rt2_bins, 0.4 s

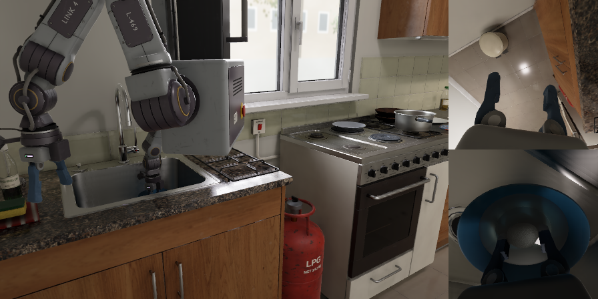R 351 -385 23, 0 0 -100, -18 -98 0, 44. L 254 295 379, 0 0 -100, 0 -100 0, 72. Base. Camera -195 794 616, 18 -94 -28, -98 -18 -2

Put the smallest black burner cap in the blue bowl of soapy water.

0 128 128 128 128 128 128 44 128 128 128 128 128 128 0 128 128 128
